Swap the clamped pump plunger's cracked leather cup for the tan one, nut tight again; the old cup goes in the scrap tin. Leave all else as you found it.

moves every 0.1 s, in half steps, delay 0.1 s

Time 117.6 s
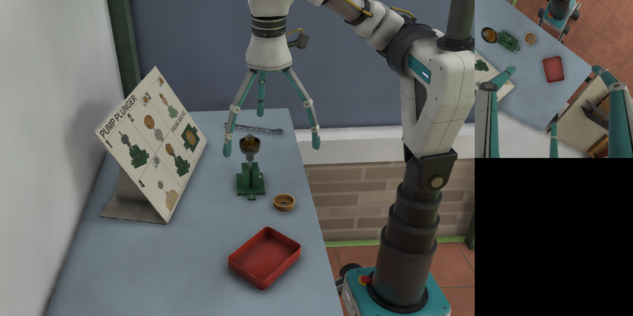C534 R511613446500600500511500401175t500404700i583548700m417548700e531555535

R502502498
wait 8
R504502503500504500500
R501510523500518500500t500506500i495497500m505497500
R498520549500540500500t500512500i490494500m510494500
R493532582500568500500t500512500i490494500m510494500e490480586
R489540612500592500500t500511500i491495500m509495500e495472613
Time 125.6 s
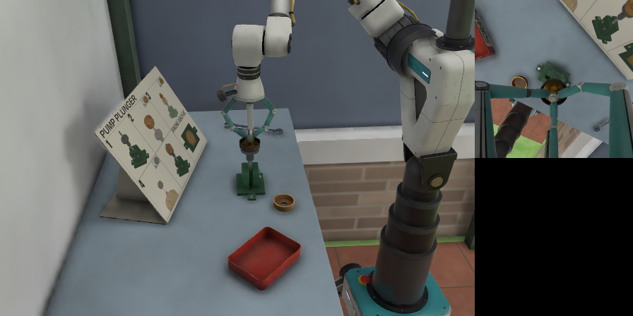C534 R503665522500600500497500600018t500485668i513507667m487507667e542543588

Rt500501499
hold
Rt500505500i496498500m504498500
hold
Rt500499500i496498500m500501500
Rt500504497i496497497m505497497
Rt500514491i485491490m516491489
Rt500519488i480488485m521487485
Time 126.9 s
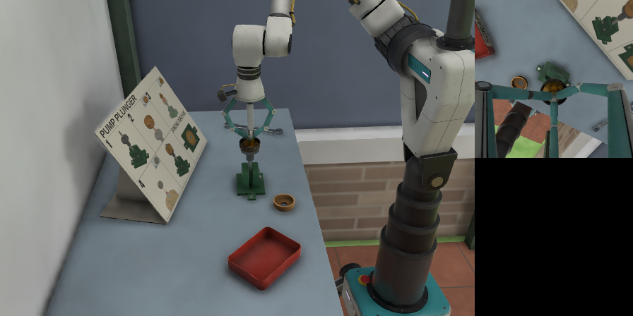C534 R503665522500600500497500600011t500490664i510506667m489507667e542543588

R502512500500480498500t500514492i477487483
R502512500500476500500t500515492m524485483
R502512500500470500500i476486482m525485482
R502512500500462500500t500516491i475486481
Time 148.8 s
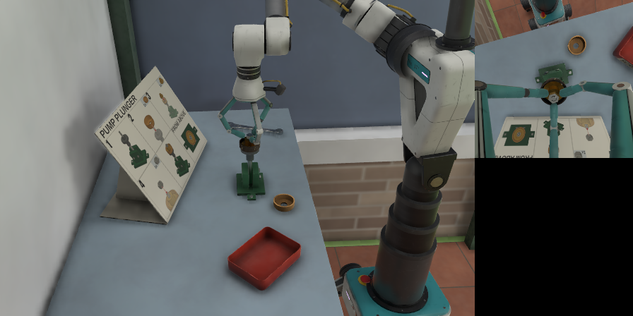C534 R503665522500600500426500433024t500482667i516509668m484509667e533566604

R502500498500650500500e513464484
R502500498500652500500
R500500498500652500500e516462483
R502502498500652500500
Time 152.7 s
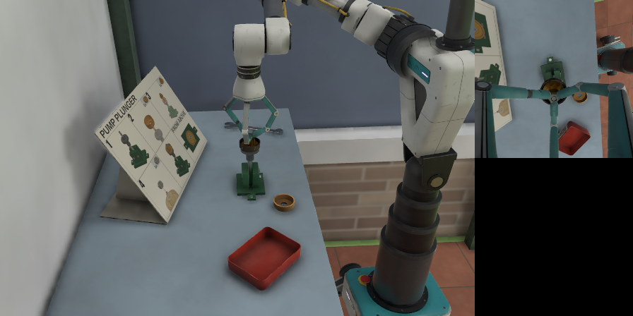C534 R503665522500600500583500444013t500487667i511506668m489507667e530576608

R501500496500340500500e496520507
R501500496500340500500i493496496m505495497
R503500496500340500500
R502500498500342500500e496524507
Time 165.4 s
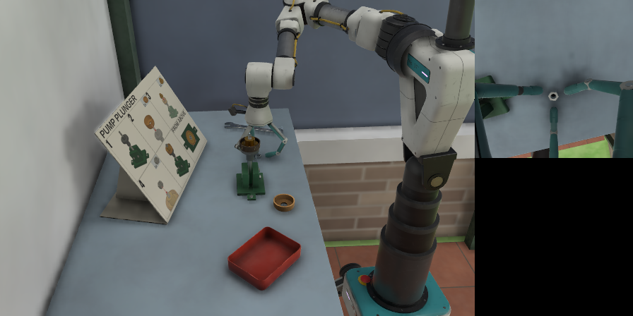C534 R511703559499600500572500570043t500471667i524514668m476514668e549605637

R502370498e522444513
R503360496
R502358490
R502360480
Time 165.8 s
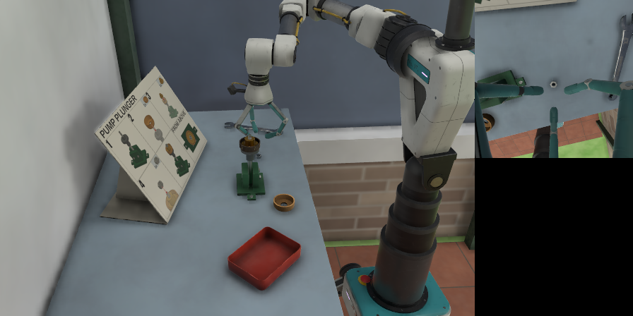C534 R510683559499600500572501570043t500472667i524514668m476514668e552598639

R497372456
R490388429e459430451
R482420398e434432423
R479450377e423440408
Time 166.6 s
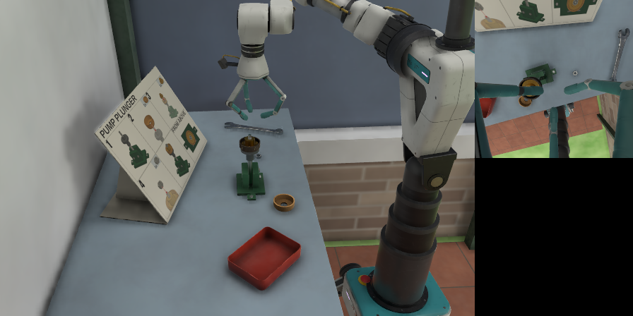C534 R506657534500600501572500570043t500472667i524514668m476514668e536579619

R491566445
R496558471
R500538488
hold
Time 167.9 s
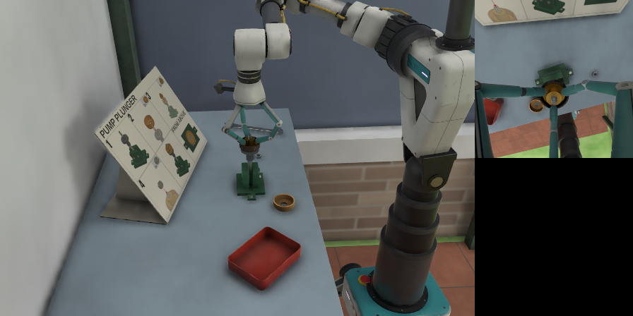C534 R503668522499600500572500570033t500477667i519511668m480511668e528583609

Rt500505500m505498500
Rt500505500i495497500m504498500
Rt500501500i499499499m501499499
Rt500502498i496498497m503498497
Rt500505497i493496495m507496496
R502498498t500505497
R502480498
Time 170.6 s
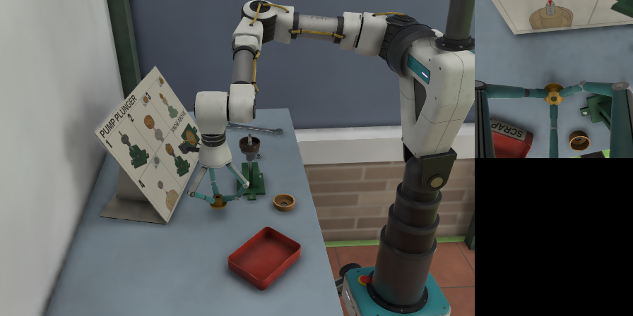C534 R481696491501600500572499570023t500482667i515509667m484509667e513598574

R504522499
hold
hold
hold
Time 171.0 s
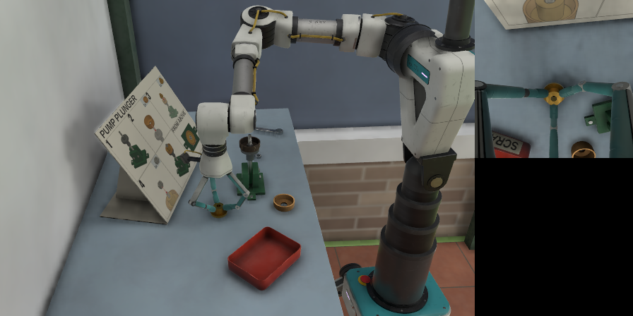C534 R481701491500600500572500570023t500482667i515509667m484509667e512601573

Rt500504498i495497498m505498498
Rt500501499i498499499m502499499
Rt500499500i501500500m499500500
Rt500498500i501501500m499500500
Rt500498500i502501500m498501500
Rt500498500i502501500m498501500
Rt500495500i505503500m495503500
Rt500491500i508505500m493505500
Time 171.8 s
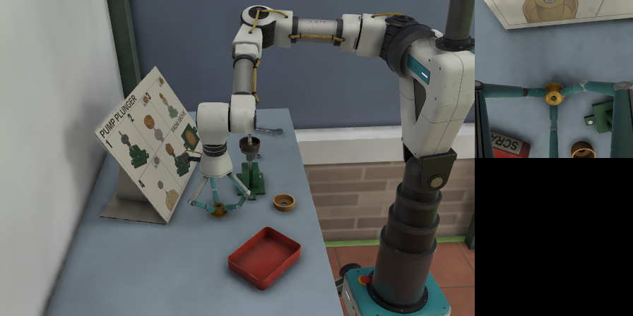C534 R481701491500600500572500570029t500479667i518510668m482510667e512601573

Ri507504500m494504500
hold
hold
Rt500500501
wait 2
R502496498
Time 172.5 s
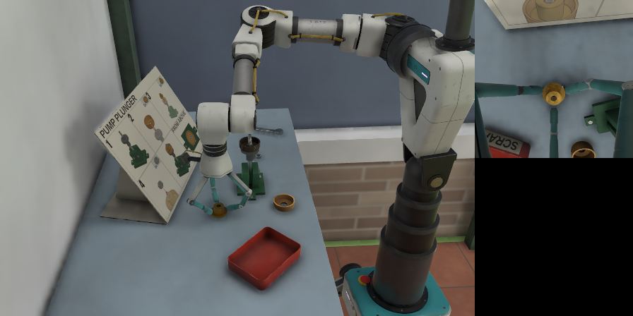C534 R481701491500600500572500570046t500471668i525515668m475515667e512601573

R502476498
R502450498
R502414498
R502386498e510436510
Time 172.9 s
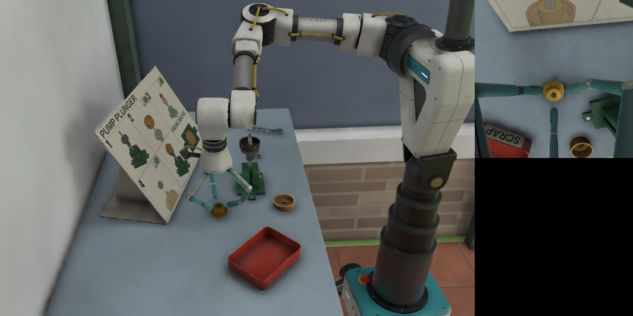C534 R481698491500600500572500570046t500471668i525515668m475515667e513600574

R502364498e514426513
R502356498e515424507
R504354499e519426508
R505354503e521426508
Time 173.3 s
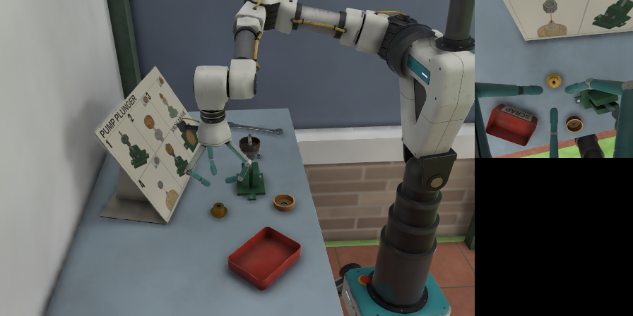C534 R481676491500600500572500570046t500471668i526515668m475515667e514589576

R517358518e525426519
R531368537
R550396566
R567424590
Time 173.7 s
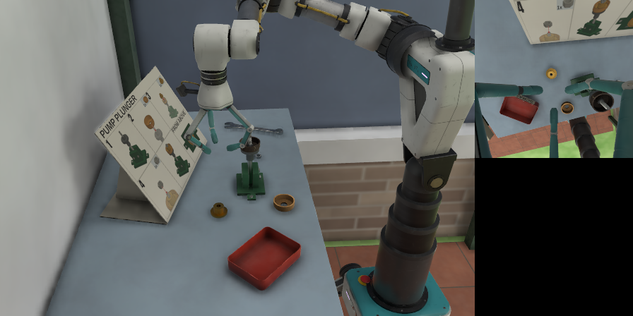C534 R484653495500600500572500570046t500471668i526515668m475515667e518577579

R578458606e546476614
R581480611
R575494601
R566504585
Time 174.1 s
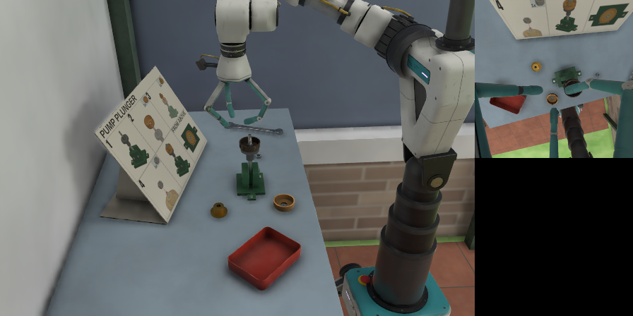C534 R494646509499600500572501570046t500471668i526515668m475515667e525573596

R547516559
R531524537
R517524518
hold
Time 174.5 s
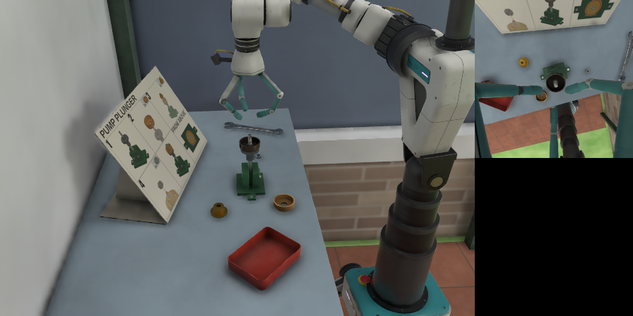C534 R503648521500600500572500570046t500471668i526515668m475515667e531574608

hold
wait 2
Rt500499500
Rt500491510i507504510m493504510
Rt500470525i524514525m476514525
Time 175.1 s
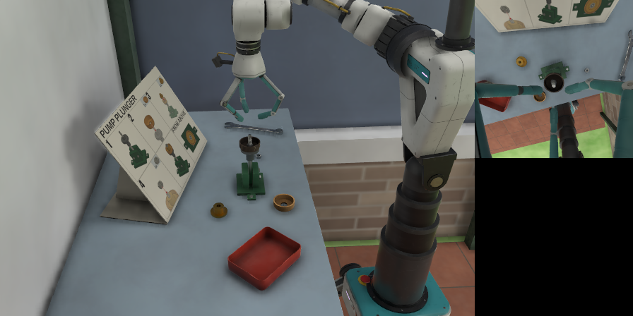C534 R503649522500600500572500570047t500470668i526515668m475515668e531575609

Rt500449529i544525530m456525530
Rt500450520i548527520m452528520
Rt500471507i531518507m468518507
Rt500484500i514508500m486508500
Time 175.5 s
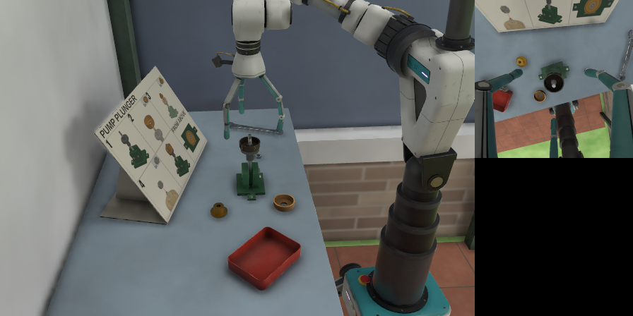C534 R503649522500600500572500570163t500413700i577544700m424544700e531575609

hold
Ri501501500
R502502498t500504500i497499500m503498500
R502512498t500511500i492496500m508495500
R502522498t500513500i490494500m511494500e501506506
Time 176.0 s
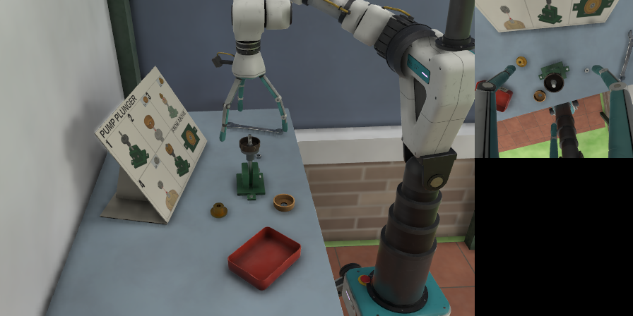C534 R503649522500600500572500570175t500404699i583548699m418548699e531575609

R502532498t500513500i490494500m511494500e499508504
R503536496t500513500i490494500m511494500
R505536497t500513500i490494500m511494500
R502538498t500513500i490494500m511494500
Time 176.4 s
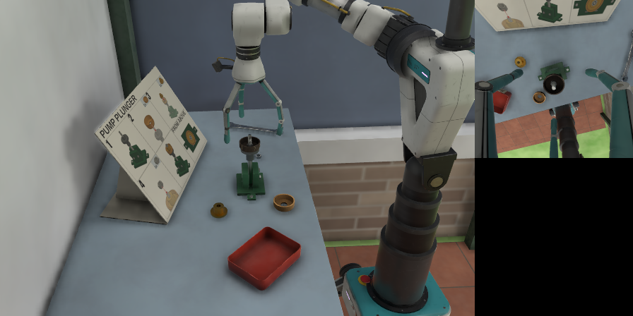C534 R503653522500600500572500570146t500422699i570540700m432540699e530576609

R502538498t500513500i490494500m511494500
R502536498t500513500i490494500m511494500
R502534498t500513500i490494500m511493500
R502532498t500513500i490494500m511493500
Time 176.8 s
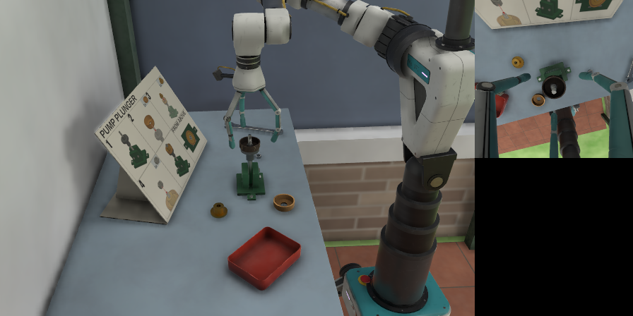C534 R503659522500600500572500570113t500439699i557533700m446532699e529579609

R502524498t500512500i490494500m510494500
Rt500512500i490494500m511494500
Rt500505500i490494500m510494500
Rt500505500i490494500m504497500
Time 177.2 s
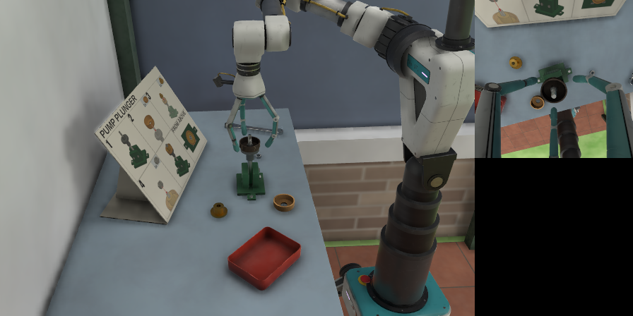C534 R503663522500600500572500570083t500455699i544525700m459524699e529581609

Ri496498500m503498500
Rt500501500m501500500
Rt500505499i495497499m508496499
Rt500505500i496498500m504498500
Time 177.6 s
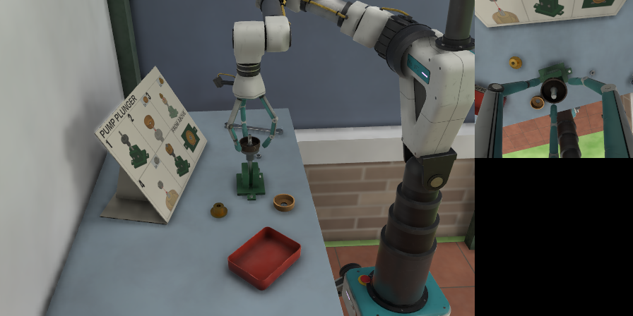C534 R503663522500600500572500570070t500460699i537521700m465520699e529582609

Ri496498500m504498500
Rt500504501i496498501m503498501
Rt500504500i496498500m504498500
Rt500505500i496497500m504497500
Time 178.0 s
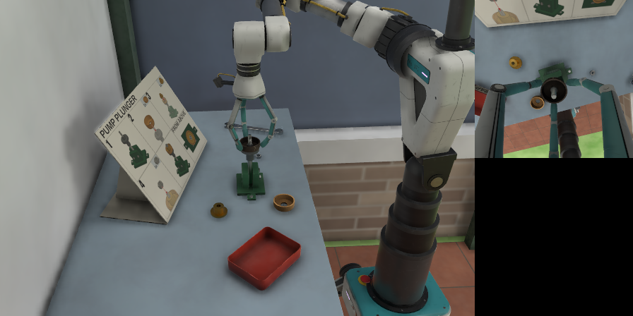C534 R503663522500600500572500570058t500465699i532518699m470518699e529582609

Rt500500499i495497500m500499500
Rt500502500i498498500m502498500
Rt500506499i493496498m508495498
Rt500512498i489494497m514493497
R502498498i488493497
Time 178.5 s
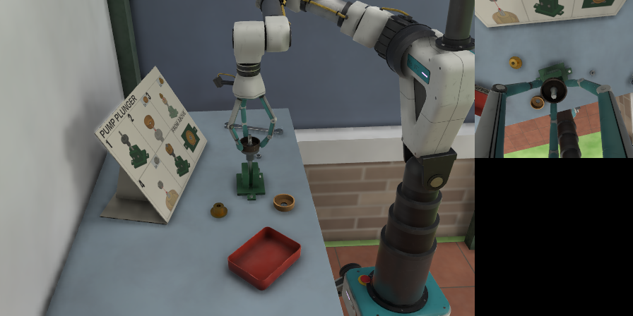C534 R503663522500600500572500570054t500467700i529517700m471516700e529582609

R502480498t500510498
R502458498t500509498i488493497m512492497e511474504
R503436496
R503424495
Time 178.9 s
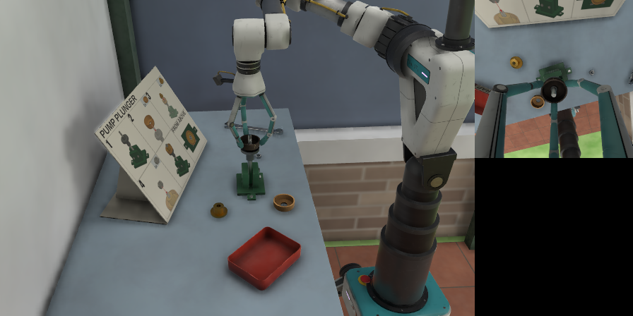C534 R503661522500600500572500570052t500469699i528517699m472517699e529580609

R504434478500504500500
R505450456500508500500
R506472424500514500500e479468434
R508486393500518500500
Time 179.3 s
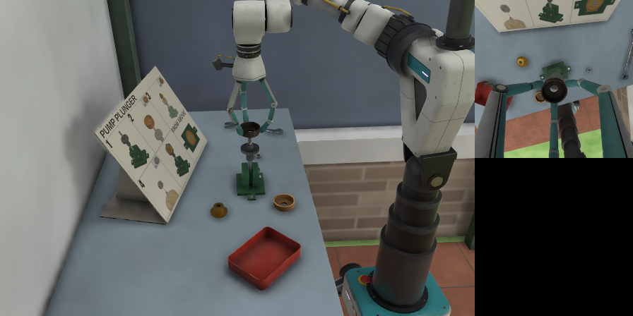C534 R503651520500600500573500569051t500469699i528517699m472516699e530575607

R510496373500522500500
R511500361500524500500e465478376
R511502357500526500500e469482373
R512500355500526502500e476484370
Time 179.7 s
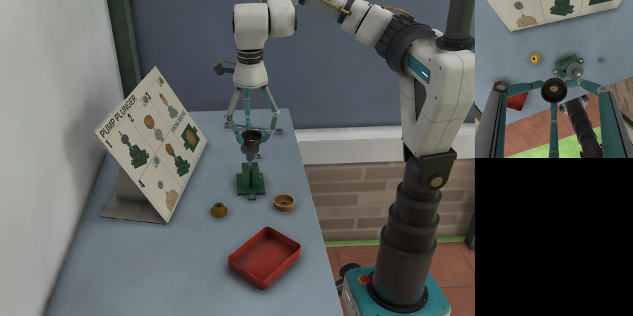C534 R504648502500600500580500560051t500469699i528517699m472516699e524570590

R512500355500526502500e485484368
R512502355500524502500e491488365
R512504355498524500500e497494367
R511508357498526500500
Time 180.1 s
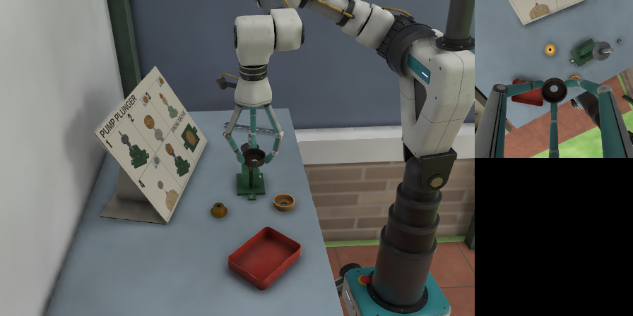C534 R505648479500600501588500548051t500469699i528517699m472516699e521568568

R512526364498524502500
R512550374500522502500
R509582400500518502500e500542400
R507606428500514500500m513493497e497550428
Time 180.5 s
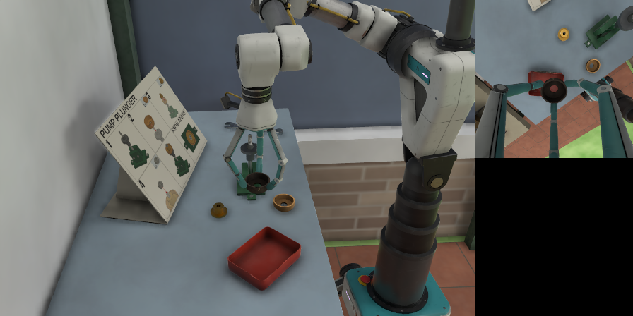C534 R506650459500600500593500537051t500469699i528517699m472516699e521570547

R505616456e491556455
R504614478e488554477
R504594493e488546487
R503570496e491534492
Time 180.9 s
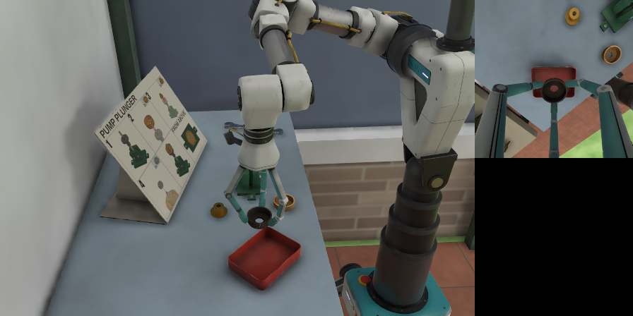C534 R507668448500600501595499530051t500469699i528517699m473516699e519578537

R502542498e495520495
hold
R502508498498500502500
hold
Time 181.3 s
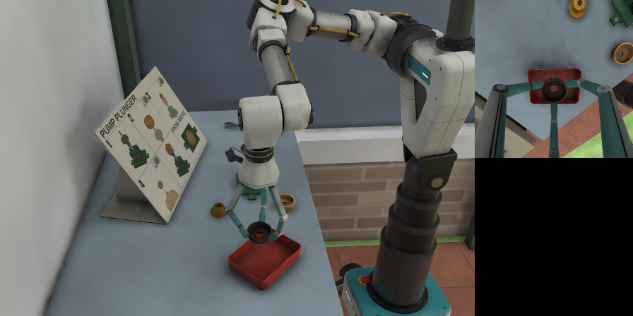C534 R507677447500600500595500530051t500469699i528517699m473516699e518582536

R502502500
hold
hold
hold
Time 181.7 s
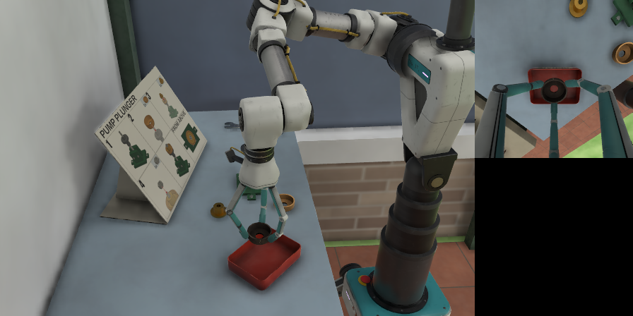C534 R507677447500600499595500530051t500469699i528517699m473516699e518582536

R502502498
R502512498502500500500
R504530499
R504546499
R504556499
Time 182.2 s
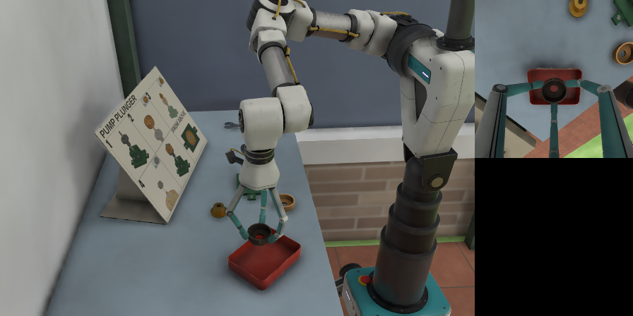C534 R507679447500600500595500530051t500469699i528517699m473516699e518583536

R504560499e496528491
R502562498e496530491
R502558498e496530489
R502552498e497524493
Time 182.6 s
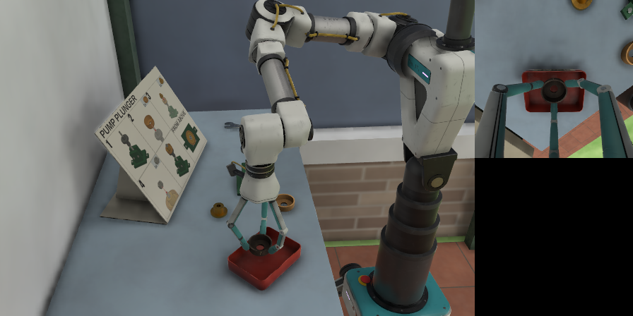C534 R507686448500600500595500530051t500469699i528517699m473516699e517588534

R502540500
hold
hold
R502506498
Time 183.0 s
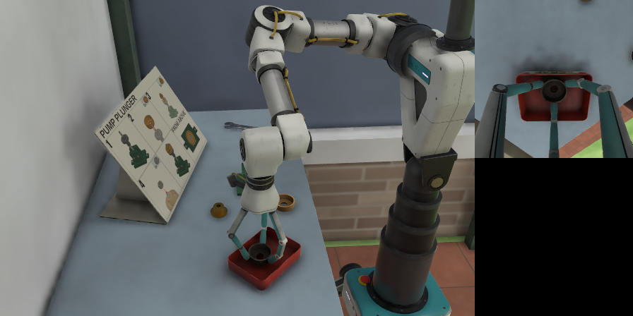C534 R507694448500600500595500530051t500469699i528517699m473516699e517591533

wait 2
Rt500506499i491495498m510495498
Rt500502499i497498499m503498499
Rt500499500i501500500m499500500
Rt500499500i501501500m499501500
Rt500498500i501501500m498501500
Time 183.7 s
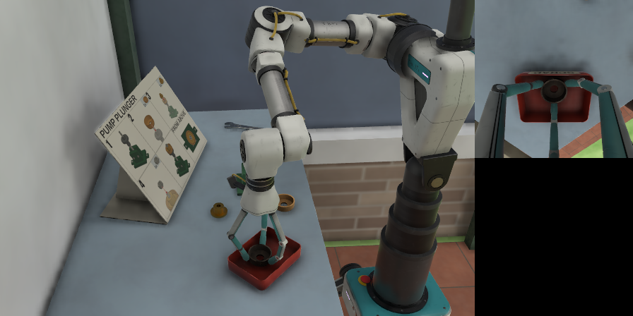C534 R507695448500600500595500530053t500468699i529517699m472517699e517591533

Rt500498500i502501500m498501500
Rt500497500i503501500m497501500
Ri502501500
hold
Rt500499500
R502496498
R502476498
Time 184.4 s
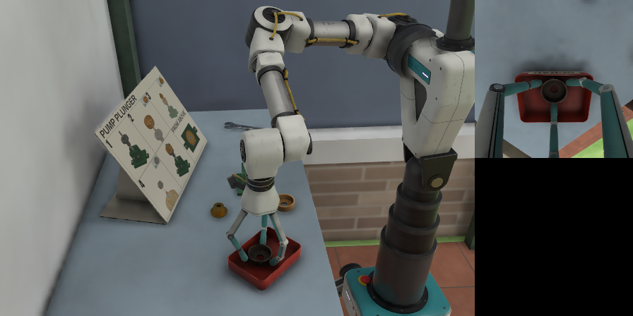C534 R507695448500600500595500530061t500464699i532518699m468519699e517591533

R502452500
R504430509500496500500
R510418522500494500500e501450533
R520426549500486500500e498448557
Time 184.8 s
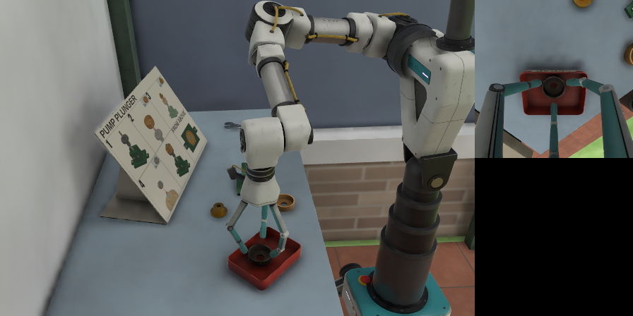C534 R507687448500600500595500531061t500463699i532518699m468519699e517588535

R531444576500480500500e496450579
R540464604502472500500e493460601
R544476622502468498500e496462616
R550482631502466498500
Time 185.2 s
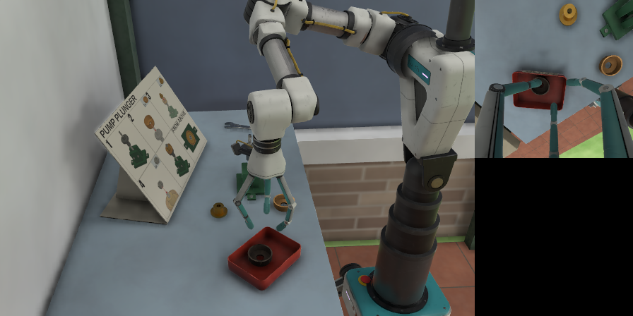C534 R512678460499600500591501542061t500463699i532518699m468519699e517580546

R551482635500466498500
R552484633500466498500
R549486629500466500500e518482628
R544502613502468500500
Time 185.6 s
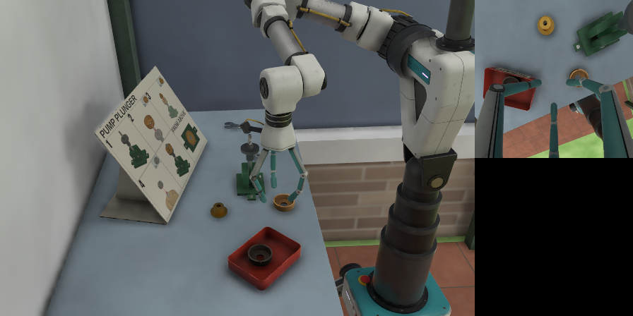C534 R520675482500600500582501558061t500463699i532518699m468519699e517576567

R538518594502474500500
R526534563502482498500
R517540534
R509532514
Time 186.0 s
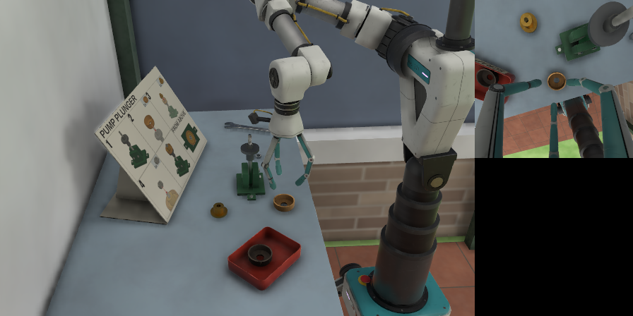C534 R525677496499600500573501568061t500463699i532518699m468519699e520576582

hold
hold
hold
hold
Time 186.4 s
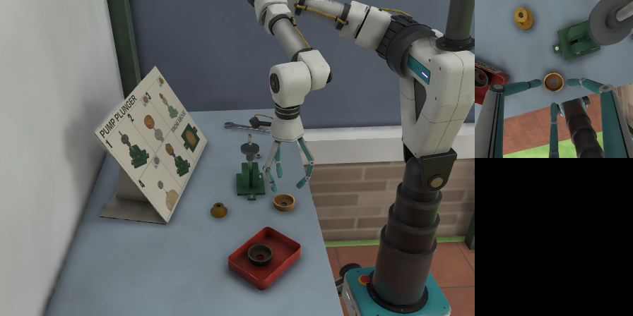C534 R526680498500600500572500569061t500463699i532518699m468519699e519578583

R502516498t500497500i503502500m497501500
R502532498t500492500i506504500m493504500
R502546498
R500554498e491524494
R502558498
